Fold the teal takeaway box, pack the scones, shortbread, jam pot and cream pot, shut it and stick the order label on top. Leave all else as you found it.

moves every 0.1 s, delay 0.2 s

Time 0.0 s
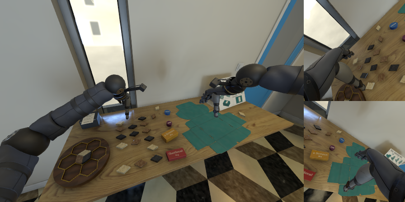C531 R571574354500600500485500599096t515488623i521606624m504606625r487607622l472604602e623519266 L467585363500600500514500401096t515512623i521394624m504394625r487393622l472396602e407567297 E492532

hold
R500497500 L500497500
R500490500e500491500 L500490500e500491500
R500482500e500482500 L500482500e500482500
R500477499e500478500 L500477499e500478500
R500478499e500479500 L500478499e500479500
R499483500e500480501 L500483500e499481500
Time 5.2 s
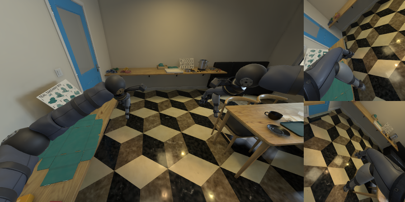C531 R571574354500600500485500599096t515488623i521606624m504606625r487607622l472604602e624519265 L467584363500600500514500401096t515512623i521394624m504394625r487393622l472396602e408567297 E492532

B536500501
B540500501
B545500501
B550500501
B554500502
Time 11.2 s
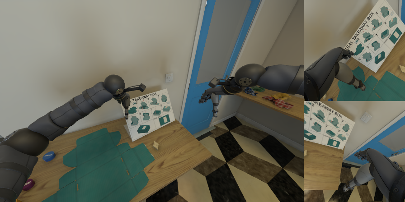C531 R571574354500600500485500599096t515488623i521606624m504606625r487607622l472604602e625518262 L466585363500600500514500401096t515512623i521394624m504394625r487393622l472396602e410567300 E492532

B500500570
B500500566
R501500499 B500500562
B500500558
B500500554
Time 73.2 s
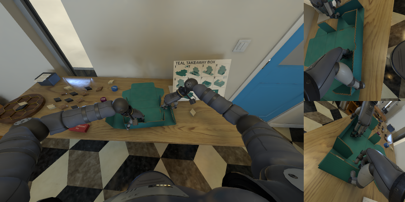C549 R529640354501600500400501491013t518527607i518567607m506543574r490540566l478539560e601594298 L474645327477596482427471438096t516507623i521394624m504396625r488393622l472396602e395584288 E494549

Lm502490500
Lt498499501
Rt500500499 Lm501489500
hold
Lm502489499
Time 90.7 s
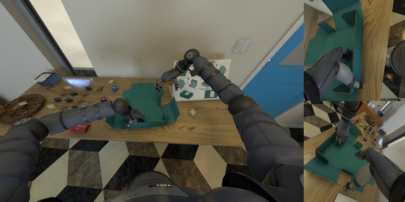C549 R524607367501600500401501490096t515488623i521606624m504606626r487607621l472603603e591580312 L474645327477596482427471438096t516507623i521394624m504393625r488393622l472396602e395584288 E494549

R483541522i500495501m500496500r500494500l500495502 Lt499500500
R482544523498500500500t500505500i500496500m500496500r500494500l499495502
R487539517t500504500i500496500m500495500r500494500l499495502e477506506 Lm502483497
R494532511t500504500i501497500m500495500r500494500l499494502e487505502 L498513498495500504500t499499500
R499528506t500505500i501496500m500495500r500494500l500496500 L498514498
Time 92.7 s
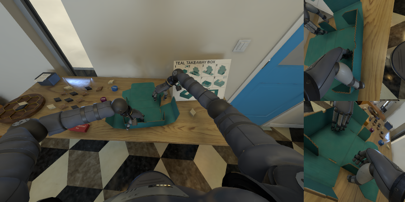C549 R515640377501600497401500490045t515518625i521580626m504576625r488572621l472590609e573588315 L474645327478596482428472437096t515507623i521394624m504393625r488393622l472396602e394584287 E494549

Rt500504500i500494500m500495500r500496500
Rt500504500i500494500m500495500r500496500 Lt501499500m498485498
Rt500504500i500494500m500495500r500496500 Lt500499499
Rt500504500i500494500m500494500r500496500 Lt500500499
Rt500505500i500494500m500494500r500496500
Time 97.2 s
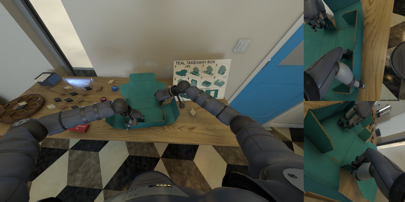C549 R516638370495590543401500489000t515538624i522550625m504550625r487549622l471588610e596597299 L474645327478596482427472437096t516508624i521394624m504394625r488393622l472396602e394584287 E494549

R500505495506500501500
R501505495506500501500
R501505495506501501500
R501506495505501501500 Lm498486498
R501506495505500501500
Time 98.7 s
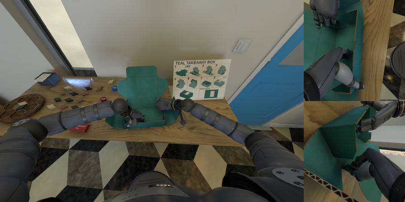C549 R517639361490567574401499487000t513536624i522548624m504549624r485547621l469588610e607603284 L474645327478596482428472437096t516508623i521394624m504393625r488393622l472396602e394584287 E494549

R502521492498503496500t510534483i499488494m500496498r502491495
R502519495498504496500i502489495r498496496
R502518499497504496500
R502517501497504496500t512534483i499488494m501496498r501494497 Lm499488498
R502515503497504497500i497486493r501496498
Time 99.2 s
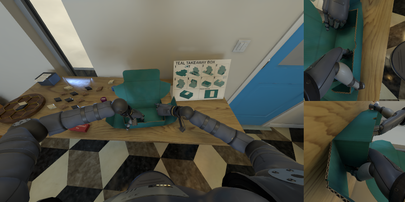C549 R517644356495564576401504490000t511536624i522548624m503549624r488549620l472588610e607607278 L474645327478596482428472437096t516508623i521394624m504392625r488393622l472396602e395584288 E494549

R502516503497505497500 Lm500489499
R502516503497505497500t511534483i495485492
R502517503497504497500t507533484i496486493m501493497r499501501
Lm500490500
R503515504 Lm500491500
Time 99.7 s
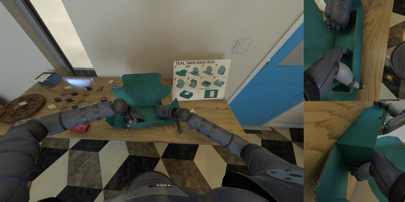C549 R517646356503564577400509497000t512537624i522548624m504549624r489549619l472588610e603612276 L474645327478596482428472437096t515508623i521394624m503392624r488393622l472396602e395584288 E494549

hold
hold
Lm500491500
hold
hold
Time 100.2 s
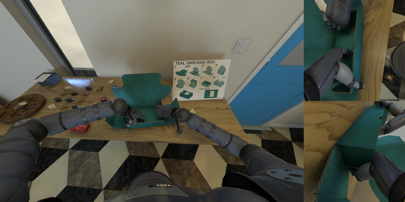C549 R517646356504565576400509498000t510537623i519549624m505550625r488551620l472588610e603612276 L474645327478596483428472437096t515508623i521394624m504392625r488393622l472396602e395584288 E494549

Lm500492500
hold
hold
Lt500500501m501492500
hold
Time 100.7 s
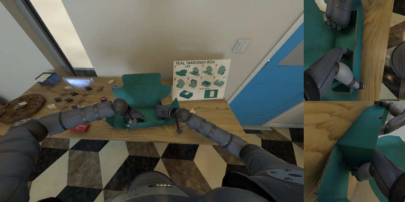C549 R517646356504565576400509498000t510537623i519549624m505550625r488551620l472588610e603612276 L474645327478596483428472437096t515508623i521394624m504392625r488393622l472396602e395584288 E494549

Lt500499500m501493500
hold
hold
hold
Lm500494501
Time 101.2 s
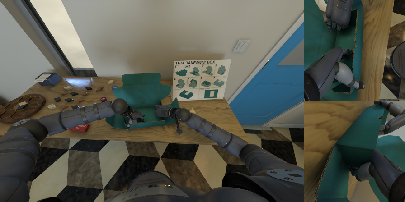C549 R517646356504565576400509498000t510537623i519549624m505550625r488551620l472588610e603612276 L474645327478596483428472437096t516508623i521394624m504392625r488393622l472396602e395584288 E494549

hold
hold
hold
hold
hold
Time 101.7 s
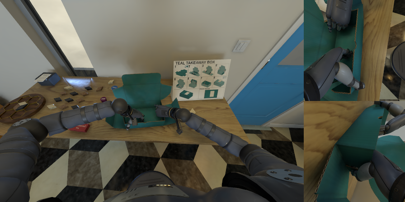C549 R517646356504565576400509498000t510537623i519549624m505550625r488551620l472588610e603612276 L474645327478596483428472437096t516508623i521394624m504393625r488393622l472396602e395584288 E494549

Lm501494500
hold
Lm501495501
hold
hold
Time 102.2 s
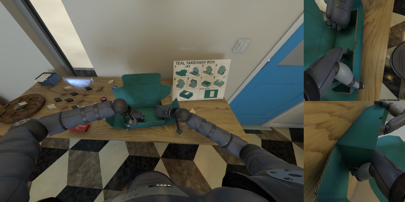C549 R517646356504565576400509498000t510537623i519549624m505550625r488551620l472588610e603612276 L474645327478596483428472437096t516508623i521394624m504393625r488393622l472396602e395584288 E494549

hold
hold
hold
hold
hold
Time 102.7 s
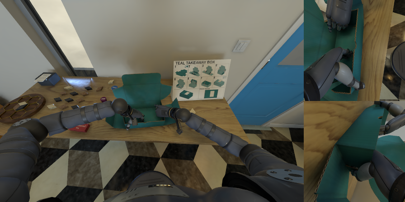C549 R517646356504565576400509498000t510537623i519549624m505550625r488551620l472588610e603612276 L474645327478596483428472437096t516508623i521394624m504393625r488393622l472396602e395584288 E494549

Lm500496501
hold
hold
Lt499500500
hold
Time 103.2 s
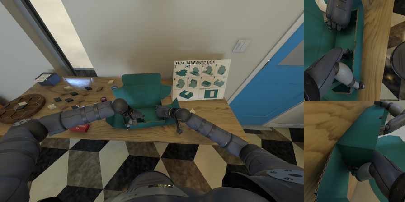C549 R517646356504565576400509498000t510537623i519549624m505550625r488551620l472588610e603612276 L474645327478596483428472437096t516508623i521394624m504393625r488393622l472396602e395584288 E494549

hold
Lm501496501
hold
hold
hold
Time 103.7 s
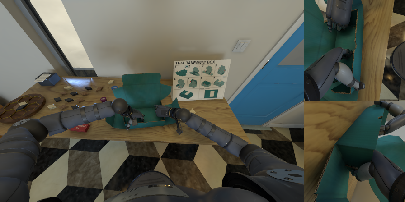C549 R517646356504565576400509498000t510537623i519549624m505550625r488551620l472588610e603612276 L474645327478596483428472437096t516508623i521394624m504393625r488393622l472396602e395584288 E494549

hold
hold
Lm501497501
hold
hold
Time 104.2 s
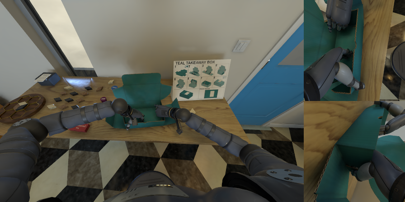C549 R517646356504565576400509498000t510537623i519549624m505550625r488551620l472588610e603612276 L474645327478596483428472437096t516508623i521394624m504393625r488393622l472396602e395584288 E494549

hold
hold
hold
hold
hold
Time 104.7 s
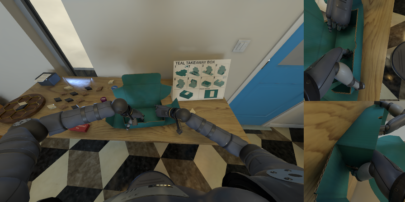C549 R517646356504565576400509498000t510537623i519549624m505550625r488551620l472588610e602612276 L474645327478596483428472437096t516508623i521394624m504393625r488393622l472396602e395584288 E494549

hold
hold
hold
hold
hold
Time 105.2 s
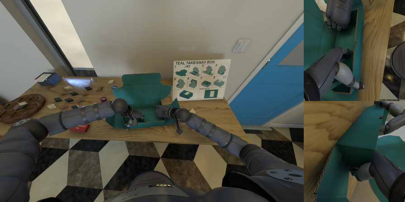C549 R517646356504565576400509498000t510537623i519549624m505550625r488551620l472588610e602612276 L474645327478596483428472437096t516508623i521394624m504393625r488393622l472396602e395584288 E494549

hold
Lm500498501
hold
Lm500498502
hold
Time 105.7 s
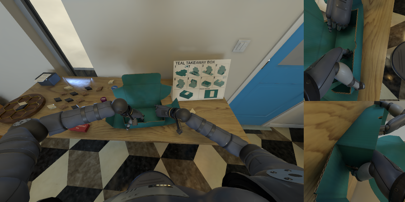C549 R517646356504565576400509498000t510537623i519549624m505550625r488551620l472588610e602612276 L474645327478596483428472437096t516509623i521394624m504393625r488393622l472396602e395584288 E494549

hold
hold
hold
hold
hold
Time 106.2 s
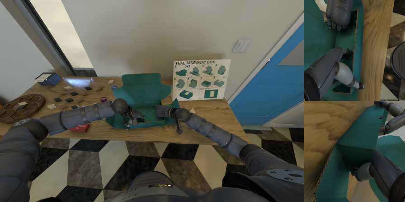C549 R517646356504565576400509498000t510537623i519549624m505550625r488551620l472588610e602612276 L474645327478596483428472437096t516509623i521394624m504393625r488393622l472396602e395584288 E494549

Lm501498502
hold
hold
hold
hold
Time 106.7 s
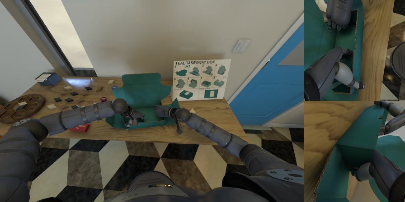C549 R517646356504565576400509498000t510537623i519549624m505550625r488551620l472588610e602612276 L474645327478596483428472437096t516509623i521394624m504394625r488393622l472396602e395584288 E494549

hold
L497504497t499496502i500503501m501500501r500501500l500501501
L496493495494501504500t499493502i500515501m500510500r500510500l501507504
L494479501498503500500t500495501i500516501m501515499r500512500l501509505e494485502
L491465510503505495500t500499500i500513500m500510499r500511500l500510504
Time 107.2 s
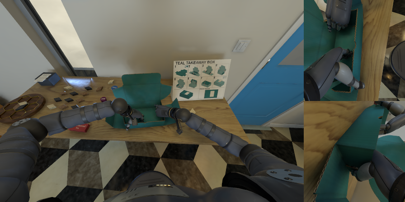C549 R517646355504565576400509498000t509537623i519549624m505550625r488551620l472588610e603612275 L473644325477595481428470437096t515507624i521397625m504392626r488395622l472397603e394584288 E494549

L486460515506509490500i500512500m500511500r500511500l500510503
L481462518509512485500i500506500m500512500r500511500l500509502
L477473519511513481500i500505500m500512500r500511500l500508501
L475486517511513480500t500492501i500503500m499500500
L478494514509510483500t501476501i500511499m500501500l500503500
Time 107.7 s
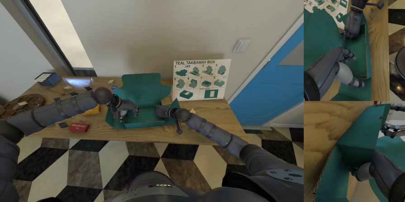C549 R517646355504565576400509498000t510537623i519549624m505550625r488551620l472588610e603612275 L467625331492600495416491447073t515504624i521418625m504415625r488415622l472413609e384576282 E494549

L484498512507507487500t500494500i500502500m500504500
L492501508503504493500t500494499m500505500
Li500499500
Lt501482498i500509499m500504499
Lt500496500i500498500m500501500
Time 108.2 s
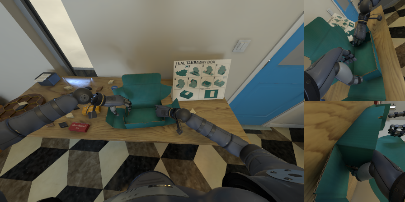C549 R517646355504565576400509498000t510537623i519549624m505550625r488551620l472588610e603612275 L459622336516598507410518460055t515490625i521422625m504420625r488419622l472418609e375576268 E494549

L500504503
L500515504500500500500
L501527504i500498500
L504533504500501500500
L508531504500503498500
